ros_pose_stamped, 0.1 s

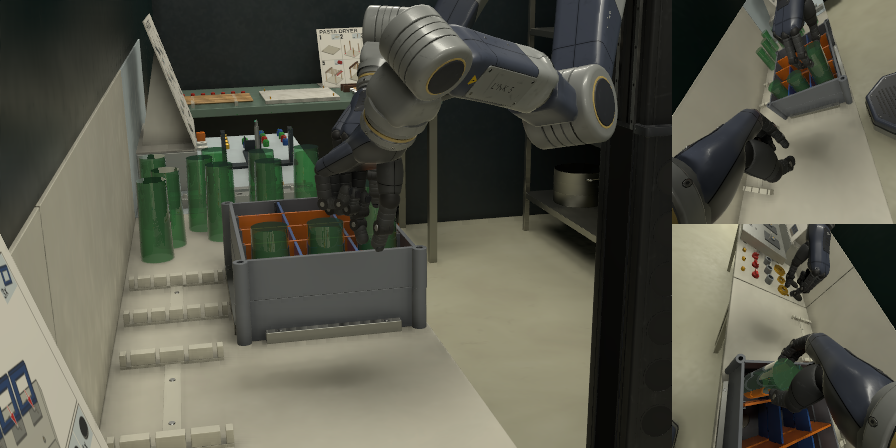R 408 227 183, 1 -1 -100, 50 87 -1, 42, tips 15 19 124, 24 75 125, 7 76 125, -10 43 55, -22 42 51. L 465 456 192, 0 0 -100, -42 91 0, 5, tips 15 -32 124, 16 -61 125, 6 -43 74, -10 -40 66, -21 -39 60. Base. Camera 653 1382 475, -15 -95 -27, -99 17 -3
right_pose: {position: {x: 0.4083, y: 0.2269, z: 0.1835}, orientation: {x: 0.259, y: 0.966, z: -0.005, w: 0.006}}
right_gripper: {position: 0.0419}
right_thumb: {thumb_x: 0.0154, thumb_y: 0.0185, thumb_z: 0.1244}
right_index: {index_x: 0.0240, index_y: 0.0749, index_z: 0.1250}
right_middle: {middle_x: 0.0065, middle_y: 0.0761, middle_z: 0.1251}
right_ring: {ring_x: -0.0101, ring_y: 0.0433, ring_z: 0.0554}
right_little: {little_x: -0.0219, little_y: 0.0421, little_z: 0.0507}
left_pose: {position: {x: 0.4651, y: 0.4558, z: 0.1917}, orientation: {x: -0.216, y: 0.976, z: -0.001, w: 0.000}}
left_gripper: {position: 0.0054}
left_thumb: {thumb_x: 0.0151, thumb_y: -0.0320, thumb_z: 0.1237}
left_index: {index_x: 0.0158, index_y: -0.0614, index_z: 0.1251}
left_middle: {middle_x: 0.0061, middle_y: -0.0435, middle_z: 0.0739}
left_ring: {ring_x: -0.0100, ring_y: -0.0404, ring_z: 0.0658}
left_little: {little_x: -0.0214, little_y: -0.0388, little_z: 0.0596}
base: {forward: 0.0000, left: 0.0000, turn_left: 0.000}

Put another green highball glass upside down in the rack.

right_pose: {position: {x: 0.4063, y: 0.2277, z: 0.1539}, orientation: {x: 0.259, y: 0.966, z: -0.005, w: 0.007}}
right_gripper: {position: 0.0274}
right_thumb: {thumb_x: 0.0169, thumb_y: 0.0389, thumb_z: 0.1203}
right_index: {index_x: 0.0228, index_y: 0.0659, index_z: 0.1233}
right_middle: {middle_x: 0.0063, middle_y: 0.0649, middle_z: 0.1219}
right_ring: {ring_x: -0.0104, ring_y: 0.0427, ring_z: 0.0556}
right_little: {little_x: -0.0213, little_y: 0.0412, little_z: 0.0513}
left_pose: {position: {x: 0.4650, y: 0.4559, z: 0.1916}, orientation: {x: -0.216, y: 0.976, z: -0.001, w: 0.000}}
left_gripper: {position: 0.0051}
left_thumb: {thumb_x: 0.0151, thumb_y: -0.0318, thumb_z: 0.1237}
left_index: {index_x: 0.0149, index_y: -0.0604, index_z: 0.1249}
left_middle: {middle_x: 0.0065, middle_y: -0.0435, middle_z: 0.0734}
left_ring: {ring_x: -0.0100, ring_y: -0.0403, ring_z: 0.0658}
left_little: {little_x: -0.0214, little_y: -0.0389, little_z: 0.0592}
base: {forward: 0.0001, left: 0.0000, turn_left: 0.000}
